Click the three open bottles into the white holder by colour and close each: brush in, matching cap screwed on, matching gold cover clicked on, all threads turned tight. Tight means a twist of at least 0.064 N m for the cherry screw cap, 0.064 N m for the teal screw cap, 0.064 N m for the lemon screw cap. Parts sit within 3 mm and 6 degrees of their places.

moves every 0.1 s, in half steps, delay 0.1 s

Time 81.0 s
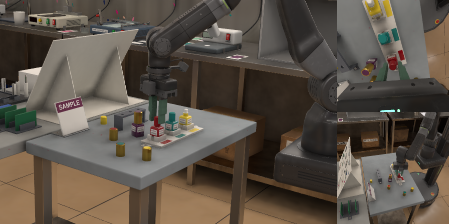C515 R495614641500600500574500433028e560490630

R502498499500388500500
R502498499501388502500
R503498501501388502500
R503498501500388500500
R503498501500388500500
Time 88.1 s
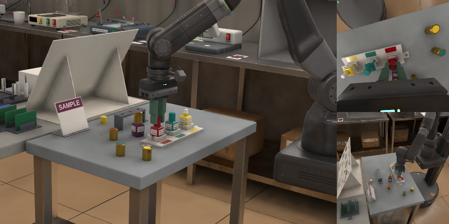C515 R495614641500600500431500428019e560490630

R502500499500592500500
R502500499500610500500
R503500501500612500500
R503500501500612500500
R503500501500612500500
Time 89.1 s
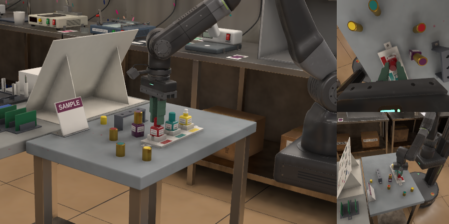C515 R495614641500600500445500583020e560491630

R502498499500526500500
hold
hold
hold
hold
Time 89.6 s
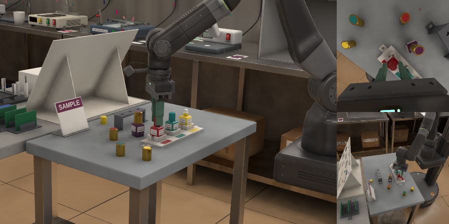C515 R495614641500600500472500596031e560491630

hold
R503474501498456501505
R500448504498410501500
R487440516501394502500
R471446530501392502500
R457464546500392500500
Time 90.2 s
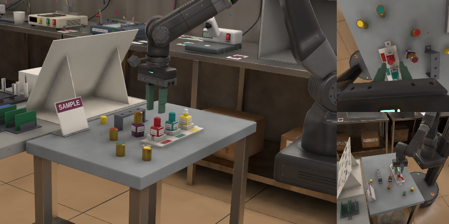C515 R493605643499600500421500561036e564488631

R448480555500392500500
R443494559500392500500
R441498560500392500500
R441502560502392499500
R440506558503392501500
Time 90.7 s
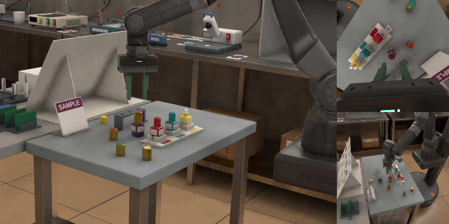C515 R477601658500600499406500466036e555494637

R442510557501392502500
R445514559500392500500
R444520557500392500500
R445528554500392500500
R450540550501392502500
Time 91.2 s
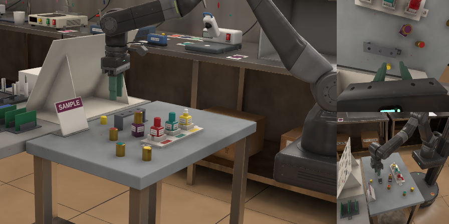C515 R461605673500600500479500402036e541506645

R459548545501392502500
R472548529501392502500
R487542516500400500500
R498524505500438500500
R503506501501478502500
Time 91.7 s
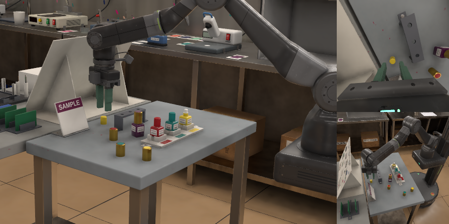C515 R452618682501600500567499426036e531520650

R504498499501496502500
hold
R500502500
R500518500
R500536500
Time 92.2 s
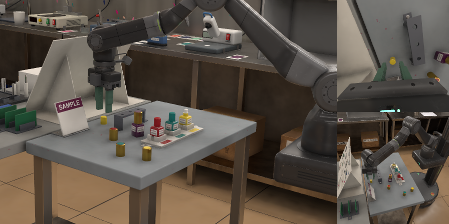C515 R452619682500600500570500429036e530520650

R502540499
R502530499500500500478
R503516501
hold
hold
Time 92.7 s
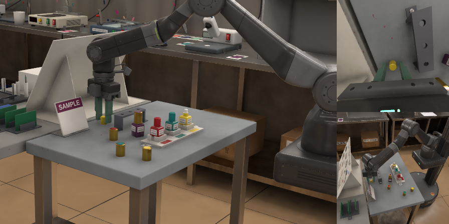C515 R452627682500600500570500429035e528524651

R502498499
hold
hold
R502498499500500500494
hold
hold
R503498501
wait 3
R510466498500470500500
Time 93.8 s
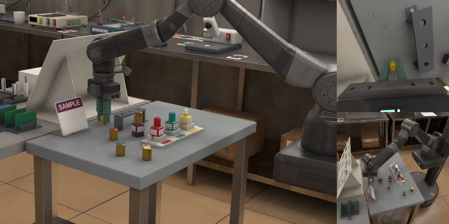C515 R452627682500600500570500429019e528524651

R525434497500438500500
R552420491498426501500
R577428489500426500500
R593438485500426500500
R602452482500426500500
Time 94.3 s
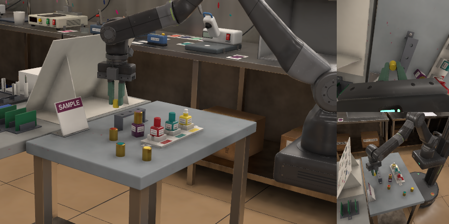C515 R464611680500600500598500479019e538510649

R608466481500426500500
R611474483499426498500
R611482483499426498500
R613490482500426500500
R615498481500426500500
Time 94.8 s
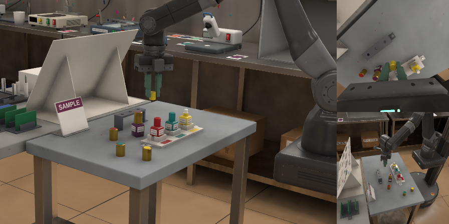C515 R493603675499600500589501546019e560491645

R609504483500426500500
R587514487499426498500
R560520491501432497500
R532514495500458500500
R512504498500484500500
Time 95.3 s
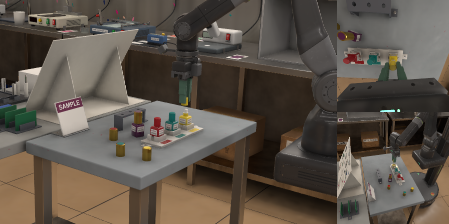C515 R516606672500600500542500591019e575483643

R502500499
hold
hold
hold
R502506499
R503514501
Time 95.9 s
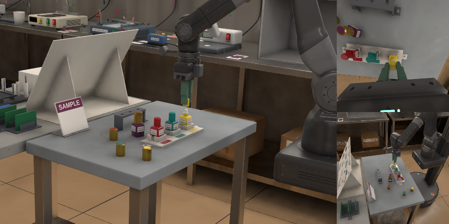C515 R516607672500600500540500592019e576483643

R503524501
R500528500
R500522500
R502512499500508500500
R502506499501548502500
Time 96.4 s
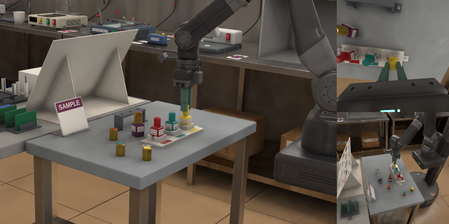C515 R516612672500600500540500592020e571485644

R502506499500588500500
R502500499500608500500
R502500499500612500500
R500500500500612500500
R500500500500612500500
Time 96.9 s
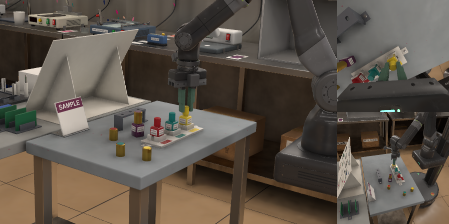C515 R517613672500600500592500539019e571485644

R500500500500612500500
R502500499500612500500
R502500499501612502500
R502500499501612502500
R500500500500612500500
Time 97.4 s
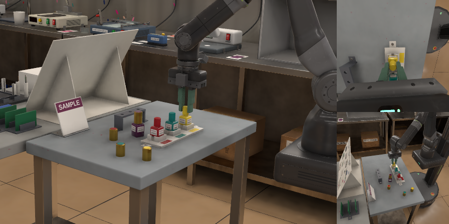C515 R517613672500600500580500440019e571485644

R500500500500612500500
R500500500500612500500
R502500499501610502500
R502500499501610502500
R502500499500612500500
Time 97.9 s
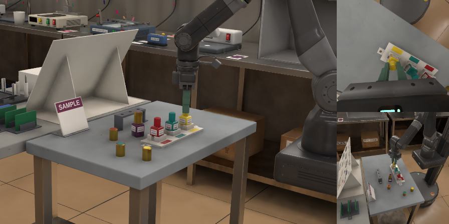C515 R517613672500600500488500401019e571485644

R501500502498612501500
R501500502498612501500
R502500499500612500500
R502500499502612499500
R502500499501612502500
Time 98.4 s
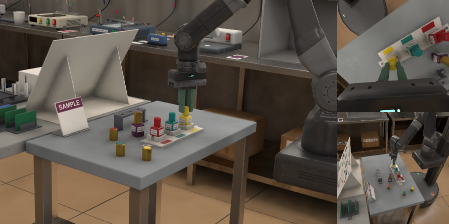C515 R517614672500600500408500461019e570485644

R502500499501612502500
R500500500500612500500
R500500500500612500500
R502500499500612500500
R502500499500612500500
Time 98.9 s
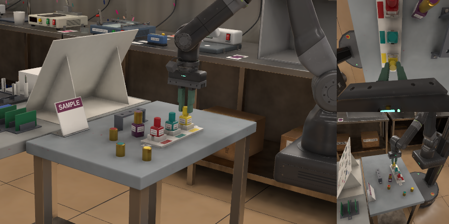C515 R517614672500600500420500560019e570485644

R502500499500610500500
R502500499500602500510
R502500499500566500509
R502500499500526500500
hold
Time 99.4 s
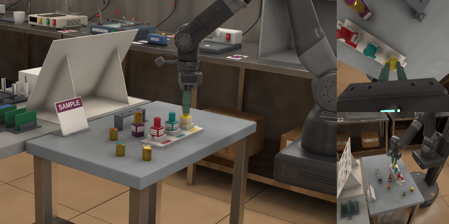C515 R517614672500600500497500600019e570485644

hold
hold
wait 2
R502498499501454502500
R502498499501406502500
R503500501500388500500
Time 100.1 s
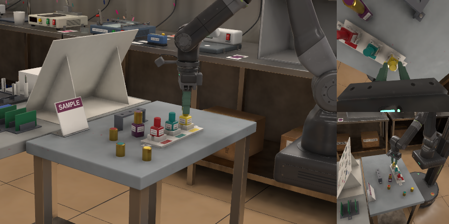C515 R517614672500600500486500599028e570485644

R501500502500388500500
R500500500500390500500
R502498499500388500500
R502498499500388500500
R502498499500388500500
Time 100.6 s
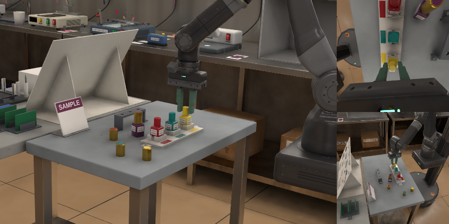C515 R516614672500600500407500538028e570485644

R502500499500388500500
R502500499500388500500
R503498501500388500500
R503498501500388500500
R502498499500390500500
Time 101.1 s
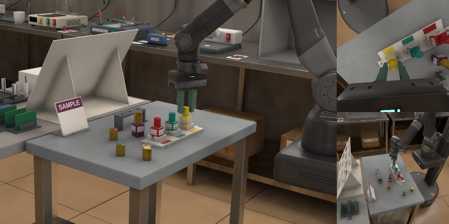C515 R517614672500600500421500439028e570485644

R502500499500390500500
R502500499500388500500
R502498499500388500500
R500498500500388500500
R500498500500388500500
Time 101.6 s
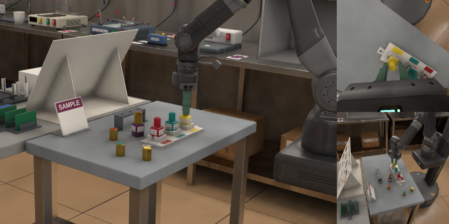C515 R517614672500600500513500401028e570485644

R502500499500388500500
R502500499501388502500
R503498501501388502500
R503498501500388500500
R502498499500388500500
